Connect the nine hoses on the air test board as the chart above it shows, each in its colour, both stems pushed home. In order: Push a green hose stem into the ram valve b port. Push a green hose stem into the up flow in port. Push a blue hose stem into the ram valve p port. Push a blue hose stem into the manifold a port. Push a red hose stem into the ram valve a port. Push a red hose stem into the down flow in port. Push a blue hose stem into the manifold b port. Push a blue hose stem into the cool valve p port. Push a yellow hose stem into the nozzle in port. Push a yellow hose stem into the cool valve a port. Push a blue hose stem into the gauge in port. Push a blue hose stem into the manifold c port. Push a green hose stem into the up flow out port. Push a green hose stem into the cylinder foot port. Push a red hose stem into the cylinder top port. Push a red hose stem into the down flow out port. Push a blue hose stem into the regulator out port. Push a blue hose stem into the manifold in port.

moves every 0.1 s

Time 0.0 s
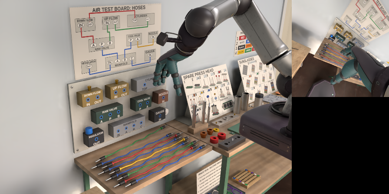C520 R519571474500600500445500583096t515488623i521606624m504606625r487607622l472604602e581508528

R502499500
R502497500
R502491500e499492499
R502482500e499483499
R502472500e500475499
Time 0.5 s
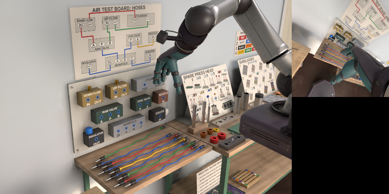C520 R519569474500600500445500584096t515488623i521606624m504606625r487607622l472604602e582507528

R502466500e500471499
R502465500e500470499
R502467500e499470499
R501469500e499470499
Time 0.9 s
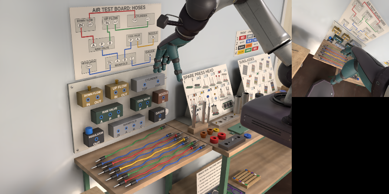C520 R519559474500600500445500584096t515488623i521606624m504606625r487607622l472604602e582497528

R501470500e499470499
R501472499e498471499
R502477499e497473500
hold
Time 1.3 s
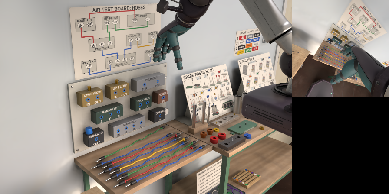C520 R519551474500600500445500584096t515488623i521606624m504606625r487607622l472604602e582488528

R502493500
hold
hold
hold
B501503501
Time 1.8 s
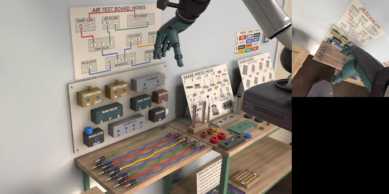C520 R519549474500600500445500583096t515488623i521606624m504606625r487607622l472604602e581486528

B502511504
B504523508
B506535512
B508545515
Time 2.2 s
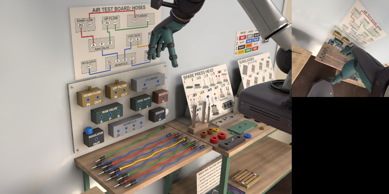C520 R512548469500600500443500582096t515488623i521606624m504606625r487607622l472604602e573486523

B509552518
B510557520
B511559521
B511559520
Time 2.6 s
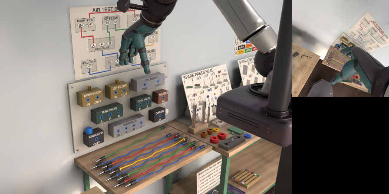C520 R492549452500600500439500579096t515488623i521606624m504606625r487607622l472604602e550486511

B510557520
B508552518
B507545516
B506536512
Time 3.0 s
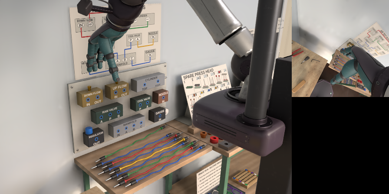C520 R473549435500600500435500576096t515488623i521606624m504606625r487607622l472604602e529486497

B505525509
B503513505
hold
hold
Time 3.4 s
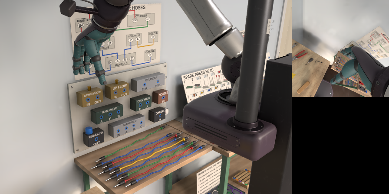C520 R468548430500600500434500575096t515488623i521606624m504606625r487607622l472604602e523486493

hold
hold
hold
hold
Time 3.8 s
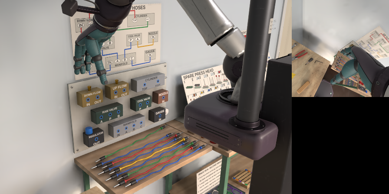C520 R468548430500600500434500575096t515488623i521606624m504606625r487607622l472604602e522486493

hold
hold
R502499500t507504501i500503499m500501500
Rt537527501i501509496m500509499r500504499
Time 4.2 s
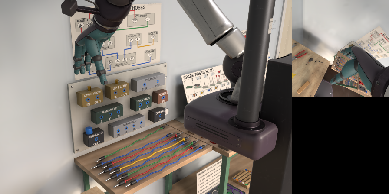C520 R468548430500600500434500575096t516489623i521606624m504606625r487607622l472604602e522486493

Rt558557487i503525486m500522495r499513495l497504497
Rt551582467i505530479m500539482r496528485l494509493
Rt511588453i505530475m500536479r495531480l490516486
Rt486562463i503516485l491516485
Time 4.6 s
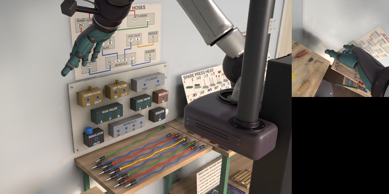C520 R468548430500600500434500575055t579569595i525635607m504644611r484633609l467611598e522486493

Rt480533480i501505495r499509492l494508492
Rt488511494i501502498m501499501
Rt496497506i501492507m501475517r501487510l499499500
Rt491489514i502482514m501418517r503443521l502475513
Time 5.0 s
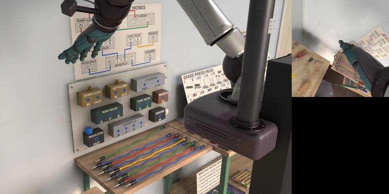C520 R468548430500600500434500575027t559601578i527639602m504646609r483640603l462617593e522486493

Rt483482516i502475517m501394476r506403494l511434504
Rt476484511m501420445r506412454l516423471
Rt481490504i501490505m501468445r504453439l512447453
Rt491495502i500493503l507484461
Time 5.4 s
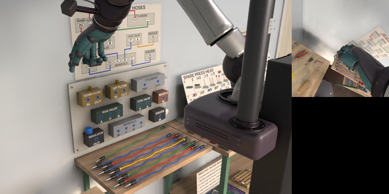C520 R468548430500600500434500575000t538584594i529615619m505541580r489538585l473541584e522486493

Rt498497500m500500491l503500485
Rt500497501r500501496l501501494
R501501502t500497500l500501496
R498504507501502501500l500501497
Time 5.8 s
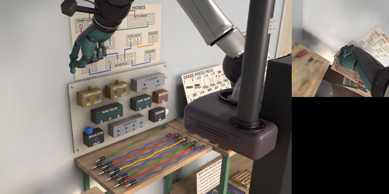C520 R468548430500600500434500575000t533579594i529610621m506540564r490538559l478537556e522486493

R492511516504504503500
R486519529507507506500e495506504
R480529543510510509500e492509508
R476538558512512512500e491512512
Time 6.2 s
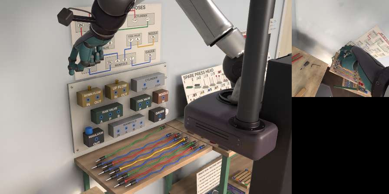C520 R464553437496600506438493578000t533578594i529610621m506540564r490538559l478537555e521487494

R475546571515513514500e490515514
R476552582518513516500e489517516
R482557591520511517500e488520518
R490561595521509517500e488522521
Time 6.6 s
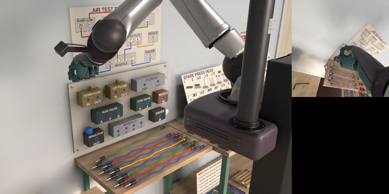C520 R455568461483596524452471583000t533578594i529610621m506540564r490538559l478537555e518492499

R500565598520505517500e488525524
R511567597519501515500
R521569597517498511500
R532569596515497507500
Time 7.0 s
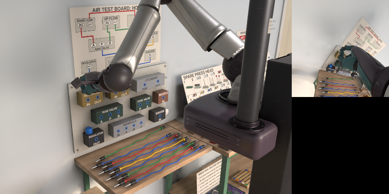C520 R455588492469585543462447576000t533578594i529610621m506540564r490538559l478537555e515500506

R541568594513497502500
R551567591510496498500e499531532
R561565584508496494500e502530531
R569562575505495491500e504529530
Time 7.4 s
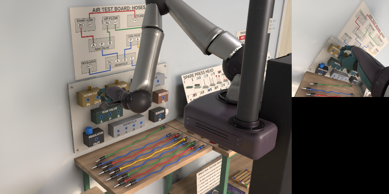C520 R467609521467579552459438567000t533578594i529610621m506540564r490538559l478537555e514509516

R576559564502496490500e505529529
R579554552499496489500e507527528
R581549541496496488500e508526525
R579542531495497488500e509523524
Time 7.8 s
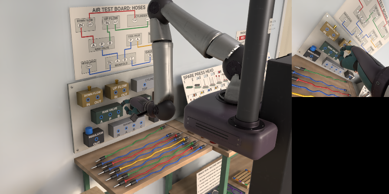C520 R490627539473581551450443565000t533578594i529610621m506540564r490538559l478537555e516518525

R575536523494497488500e509521521
R568530515493498489500e509519518
R558524510493499491500e508515514
R548518506494500493500e507512512
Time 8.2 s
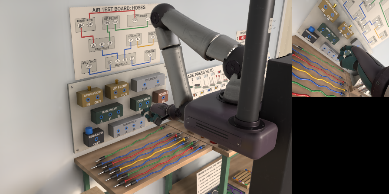C520 R512637546482587545442453566000t533578594i529610621m506540564r490538559l478537555e519524531

R536512503496500494500e505509508
R523507501497500496500e503506504
R512503500
hold
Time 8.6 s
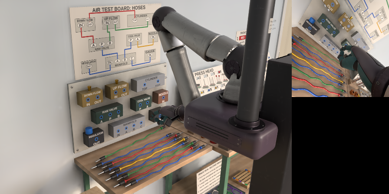C520 R521641546486590542439459568000t533578594i529610621m506540564r490538559l478537555e520526533

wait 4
R502499499
hold
hold
hold
R504507510
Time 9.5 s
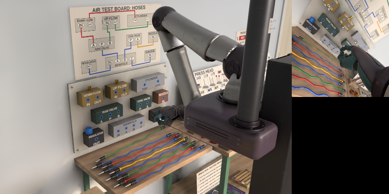C520 R521641546487590541439460568000t533578594i529610621m506540564r490538559l478537555e520526533

R506515522
R509526537
R512533548
R513538554
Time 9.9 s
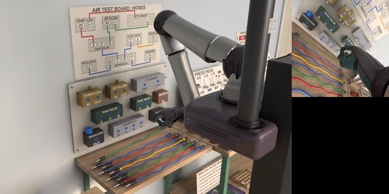C520 R523647555487590541439460568000t533578594i529610621m506540564r490538559l478537555e522531537

R514540557
R514540557
R514540558
R514540558501500500500
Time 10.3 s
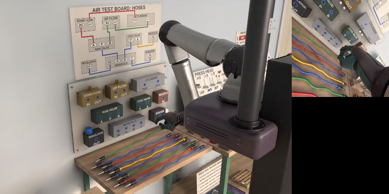C520 R526660573486590541439460568000t533578594i529610621m506540564r490538559l478537555e528541543

R514541558
R514541558
R513540557
R509537553
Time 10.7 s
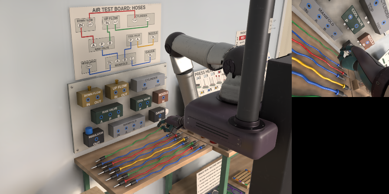C520 R530672591486590542439459568000t533578594i529610621m506540564r490538559l478537555e534553548

R504533548
R495526540
R488519532
R483514526
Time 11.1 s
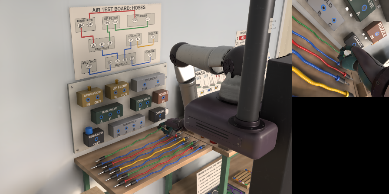C520 R530682605486590542439459568000t533578594i529610621m506540564r490538559l478537555e538562549

R482511522
R485510517
R488510512
R493510507
